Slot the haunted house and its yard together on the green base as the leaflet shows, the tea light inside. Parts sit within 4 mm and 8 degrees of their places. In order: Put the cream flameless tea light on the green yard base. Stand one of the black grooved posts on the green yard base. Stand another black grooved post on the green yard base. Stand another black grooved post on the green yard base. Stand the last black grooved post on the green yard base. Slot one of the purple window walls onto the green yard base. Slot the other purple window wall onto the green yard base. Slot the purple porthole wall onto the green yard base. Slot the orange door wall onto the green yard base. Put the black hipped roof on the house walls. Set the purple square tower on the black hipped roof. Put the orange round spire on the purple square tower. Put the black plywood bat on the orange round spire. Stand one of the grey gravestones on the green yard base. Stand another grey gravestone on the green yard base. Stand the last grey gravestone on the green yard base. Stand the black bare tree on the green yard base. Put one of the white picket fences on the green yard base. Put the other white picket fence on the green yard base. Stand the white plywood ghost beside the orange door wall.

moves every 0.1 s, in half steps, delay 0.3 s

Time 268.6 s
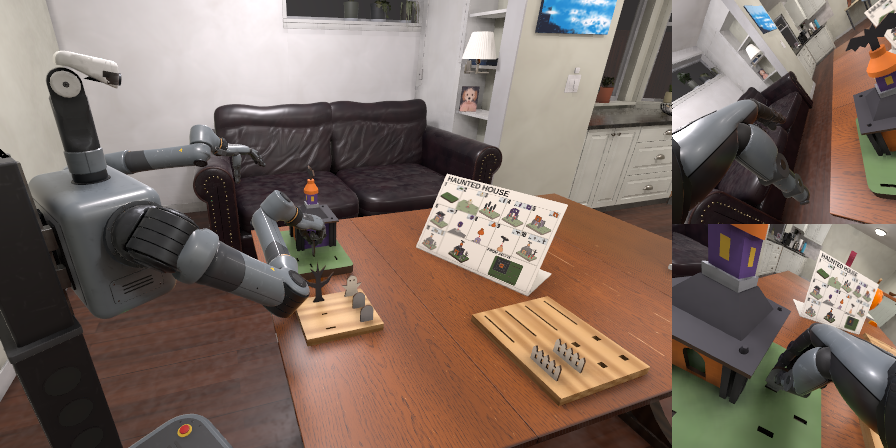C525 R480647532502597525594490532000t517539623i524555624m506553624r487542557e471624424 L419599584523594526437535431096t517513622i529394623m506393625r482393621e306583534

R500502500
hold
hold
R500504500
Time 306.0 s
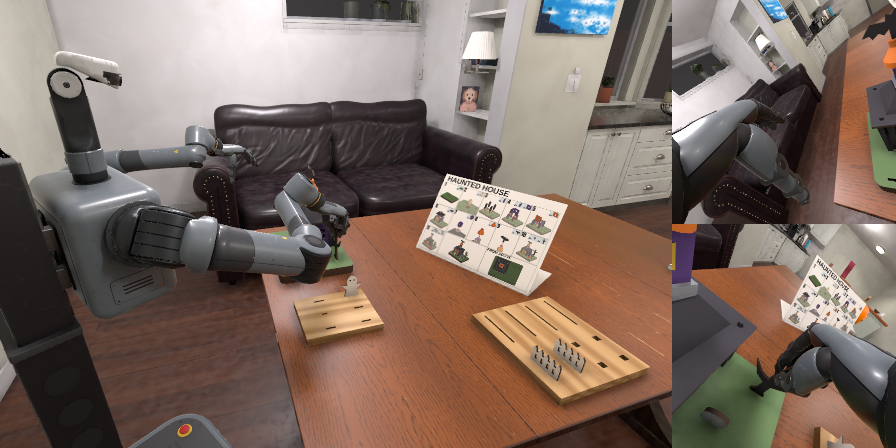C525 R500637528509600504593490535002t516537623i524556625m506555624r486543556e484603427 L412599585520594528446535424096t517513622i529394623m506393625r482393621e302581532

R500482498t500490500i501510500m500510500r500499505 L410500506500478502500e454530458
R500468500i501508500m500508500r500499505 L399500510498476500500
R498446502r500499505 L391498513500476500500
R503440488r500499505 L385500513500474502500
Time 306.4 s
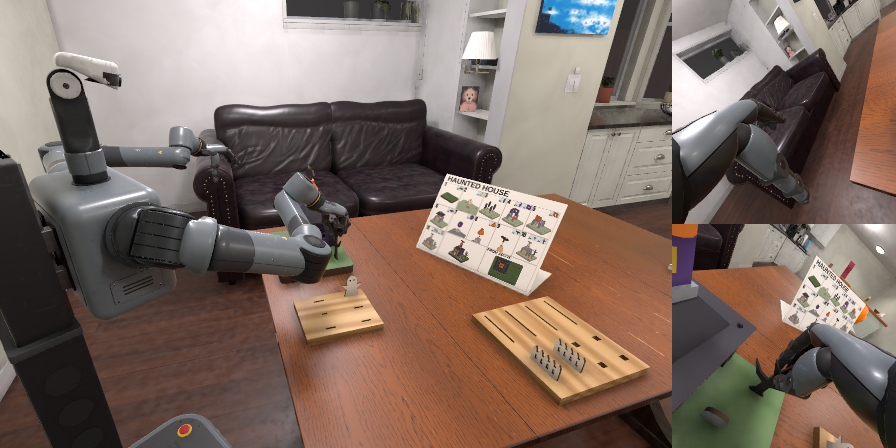C525 R500636528509600504593490535010t516534623i525560625m506560624r487542557e485603427 L394599586516594532459535416096t517513622i529394623m506393625r482393621e291573523

R518448457500504500500r500499505e519480469 L383500513500474502500
R533468427500506500500e527490439 L385500511500474502500
R542486410500506500500e528500419 L387500509500474502500
R547500400e524504407 L387502509500476502500
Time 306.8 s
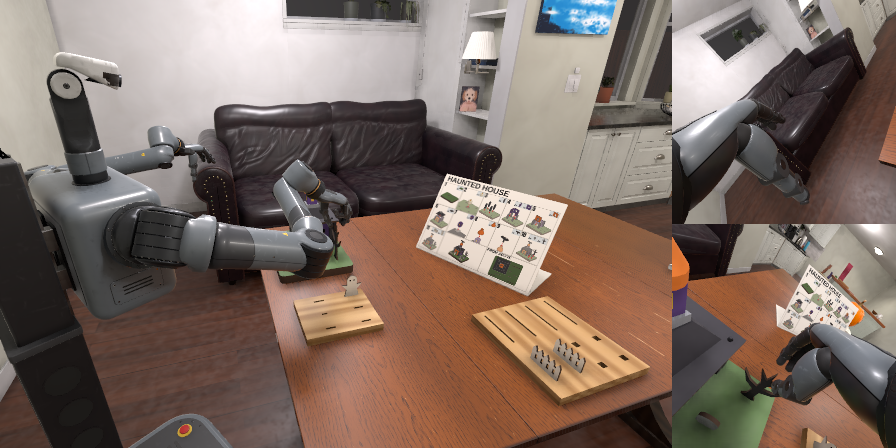C525 R500626526509600504593490535023t516527623i525567625m506566624r487541564e486600427 L371599589511594534474535410096t517513622i529394623m506393625r482393621e282588513

R547502400498504502500e518500403 L387502509498476502500
R545504400e512494400 L387502511498476502500
R545504400498504500500e506490400 L387502509500474502500
R544506402e500484400 L389500509500474502500
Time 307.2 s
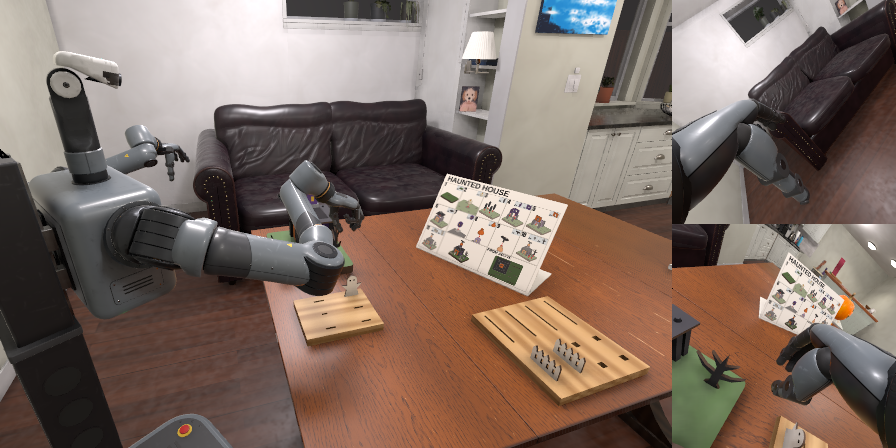C525 R509623507509599504594490531024t516527623i525567625m506566624r487540566e491599411 L347599591505594535490535407096t517513622i529394623m506393625r482393621e276598501

R544506402498504500500e494478400 L391500509500476502500
R547506400498504500500e488468401 L389502509500476502500
R546506402500504500500 L391502509500474500500
R545508400500504500500 L393500509500474500500
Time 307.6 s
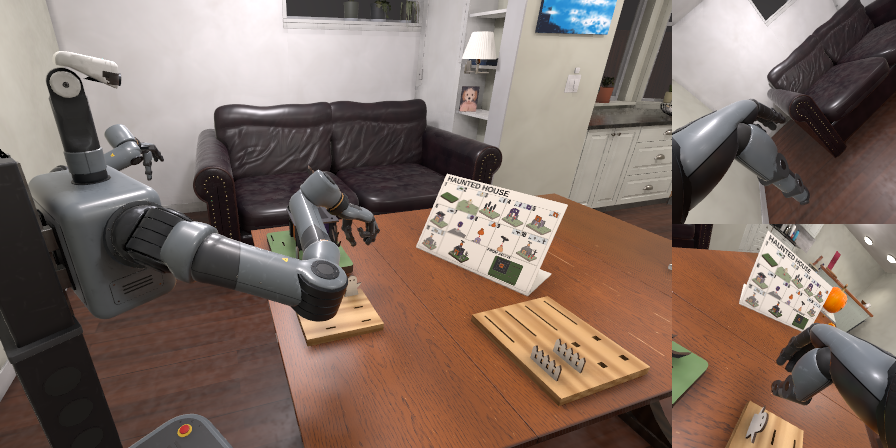C525 R519624485509600503595490529024t516527623i525567625m506566624r487540566e493597389 L323599593498594535507535407096t517513622i529394623m506393625r482393621e273603491

R545508400500504500500 L401498510500476502500
R545508400498504500500 L412500508500476502500e496496492
R542506408498504500500 L430500507500480500500e496494494
R538506418e460386454 L444500505500482500500
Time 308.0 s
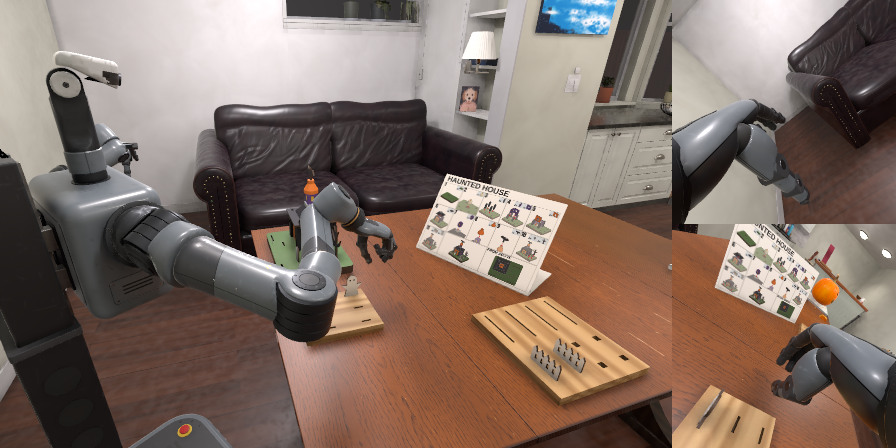C525 R528626464509600503596490526024t516527623i525567625m506566624r487540566e489589367 L300599596492594534524535409096t517513622i529394623m506393625r482393621e273606486

R529506433500502500500e463402470 L462500504500486502500
R520506453 L478500503500490502500
R518506459 L484500501500490500500
R522504455498504500500 L486500501502490500500
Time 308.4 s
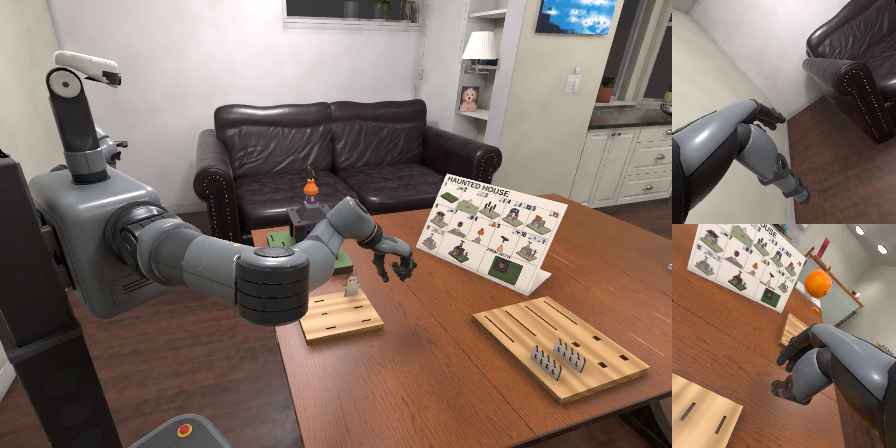C525 R537627444510600503597490524024t516527623i525567625m506566624r487540566e480569352 L285599597487594532537534414096t517513622i529394623m506393625r482393621e272605485

R522506449 L488498499502492500500
R529506433 L492500500500496500500
R540508410500504500500
R547510398 L500500500
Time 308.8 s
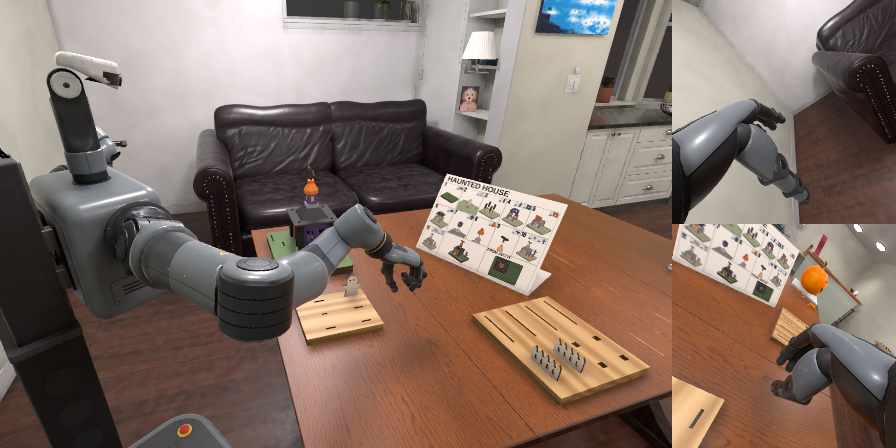C525 R541628435509600502597490523024t516527623i525567625m506566624r487540566e475571346 L281599597485594531543535417096t517513622i529394623m506393625r482393621e272605485

R547512396498504500500e459534468
R545510400498504500500e465520474
R544510402500504500500e469516479
R545510400500504500500e473516483
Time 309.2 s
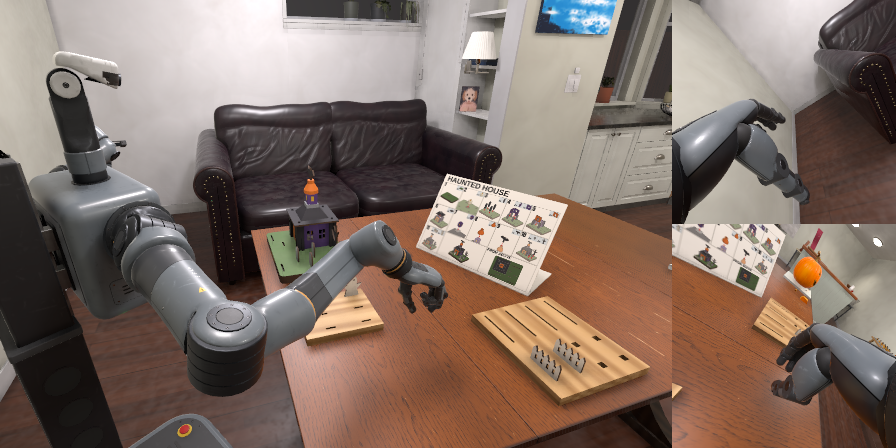C525 R550629416509600503597491521024t516527623i525567625m506566624r487540566e467583338 L280599597484594531544535417096t517513622i529394623m506393625r482393621e272605485

R545510400498504500500e479510487
R547510398498504500500e486504491
R545510400500504500500e490502494
R542508406500504500500e492500496
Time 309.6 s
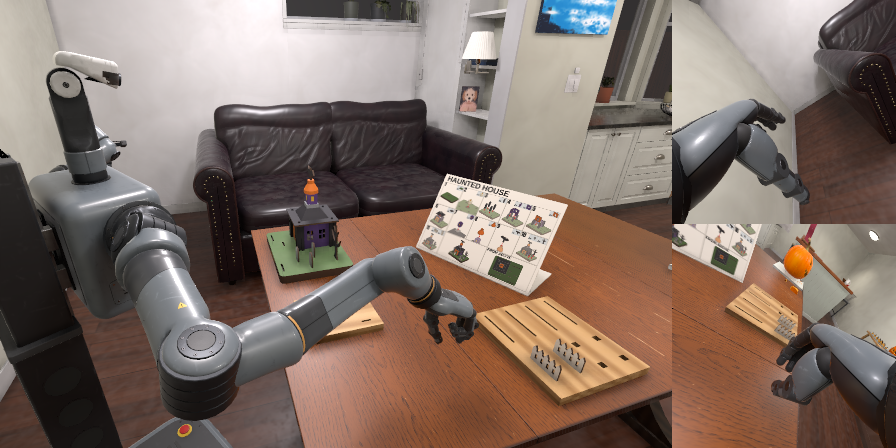C525 R559631394509600502598491518024t516527623i525567625m506566624r487540566e460587333 L280599597484594531544535417096t517513622i529394623m506393625r482393621e272605485

R540508412498504500500e500496500
R535508424498504498500
R529506435498504498500
R522506449500504500500
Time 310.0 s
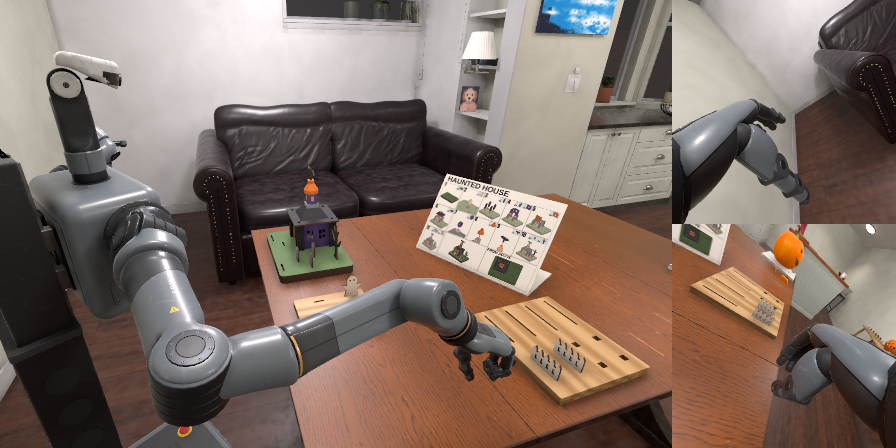C525 R568634373508600502598491516024t516527623i525567625m506566624r487540566e458588331 L280599597484594531544535417096t517513622i529394623m506393625r482393621e272605485

R518504463500504500500
R509502480
hold
R500498498
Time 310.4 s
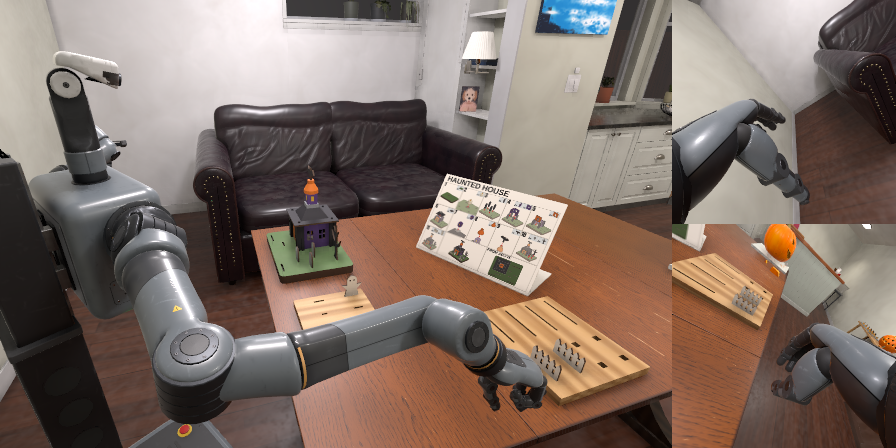C525 R574635360508600501599491513024t516527623i525567625m506566624r487540566e459587332 L280599597484594531544535417096t517513622i529394623m506393625r482393621e272605485

hold
R500500500 B500500499
B497500492
B491500479
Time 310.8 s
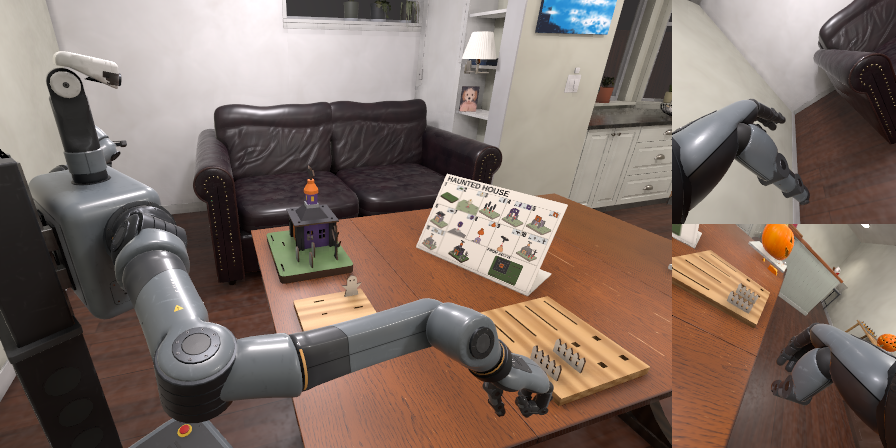C525 R575635358509600501599491512024t516527623i525567625m506566624r487540566e459587332 L280599597484594531544535417096t517513622i529394623m506393625r482393621e272605485

R498498496500502500500 L500500498 B484500463
R496498492 L500498496 B478501448
B474502437
R498500496 L502498500 B470502429
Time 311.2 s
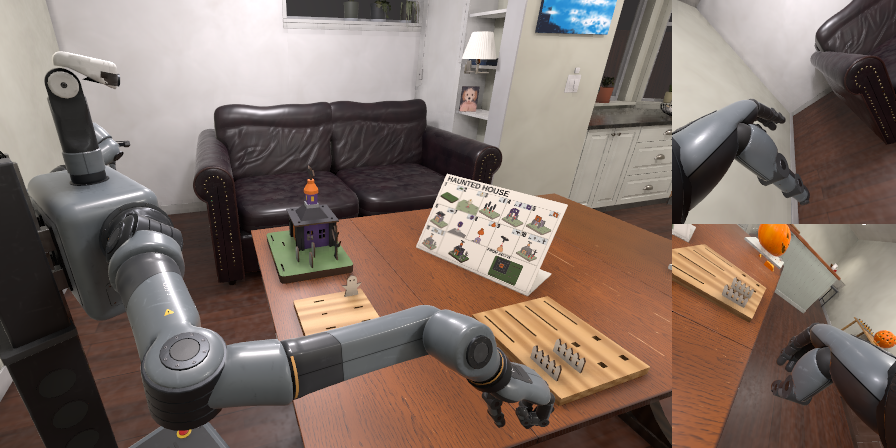C525 R571635350509600500599491509024t516527623i525567625m506566624r487540566e456587329 L285599599485594531541535416096t517513622i529394623m506393625r482393621e273605486

R498500498 B468502426
B467502424
L498500500 B468503425
B471502430
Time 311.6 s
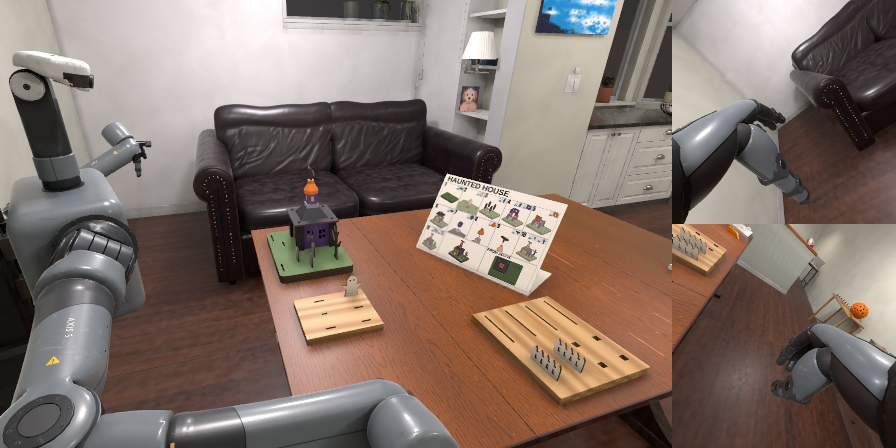C525 R546635305509600499599491490024t516527623i525567625m506566624r487540566e432587308 L312599603491594534525535410096t517513622i529394623m506393625r482393621e278605494

B474502439
L500502502 B478502452
R504498504 B483501465
L498502502 B490501480
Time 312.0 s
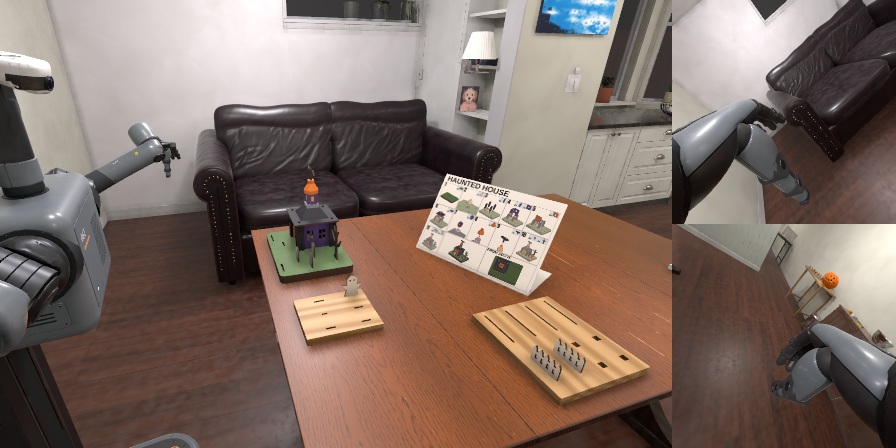C525 R507635260508600497595491469024t516527623i525567625m506566624r487540566e396588287 L343599601499594535505535406096t517513622i529394623m506393625r482393621e287605503

R506500504 L498502502 B498501493
R506502504 L500502502 B509501495
B522501488
R506502502 B535500477
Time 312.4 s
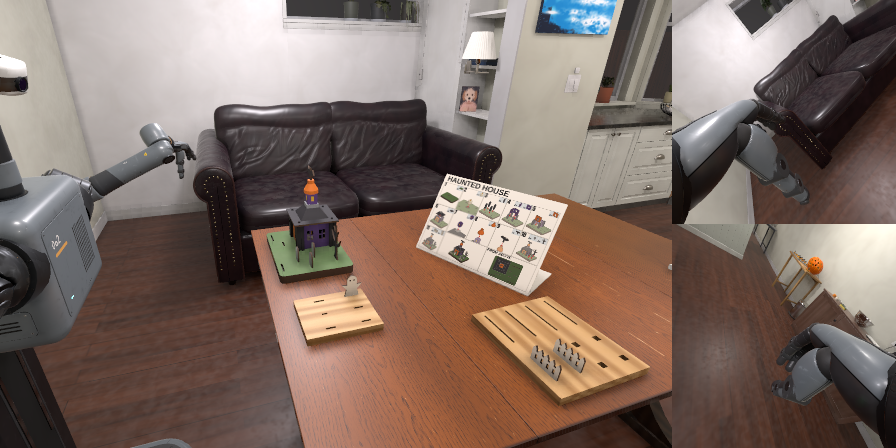C525 R487635243508600496591491460024t516527623i525567625m506566624r487540566e376588280 L355599599502594535496535406096t517513622i529394623m506393625r482393621e292605507

R504504500 L510500502 B546499466
L510500500 B555498461
B560498459
B563498459
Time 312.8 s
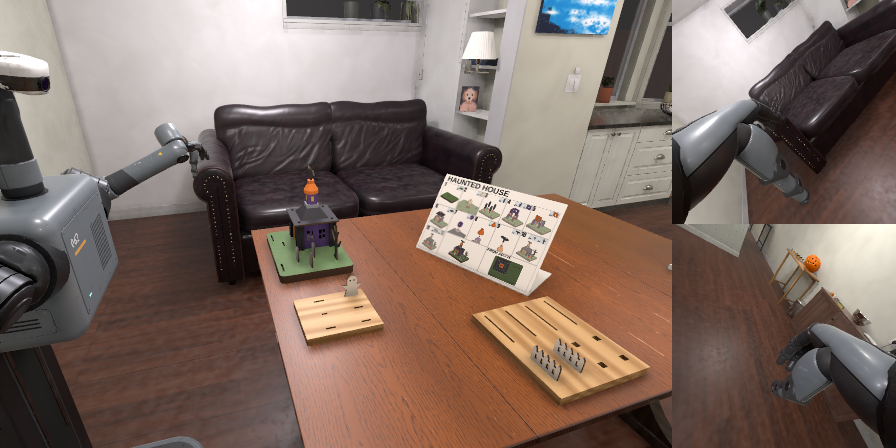C525 R492635242508600496590491457024t516527623i525567625m506566624r487540566e381587282 L372599601504594535493535407096t517513622i529394623m506393625r482393621e302605510

B562498459
B560498461
B554498465
B546498470
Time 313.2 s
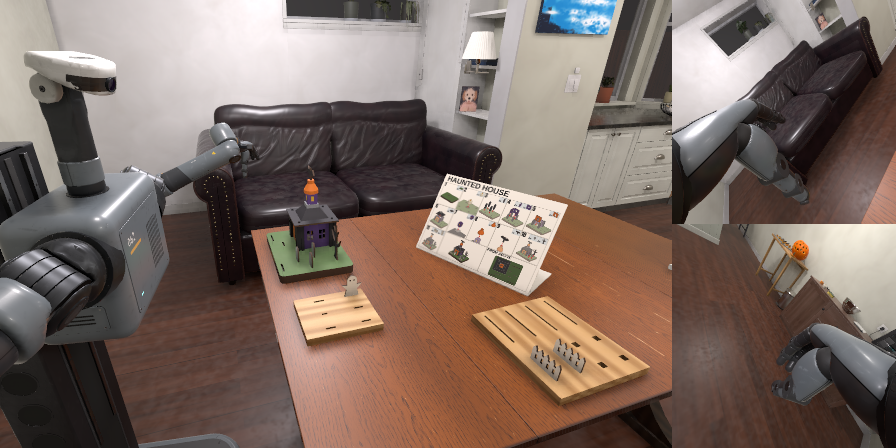C525 R498635231507600495584491446024t516527623i525567625m506566624r487540566e391588284 L422599603508594534482535408096t517513622i529394623m506393625r482393621e340605521

B534499478
L494498500 B521499488
R496496502 L488498501
R496496502 L490498502 B501500506
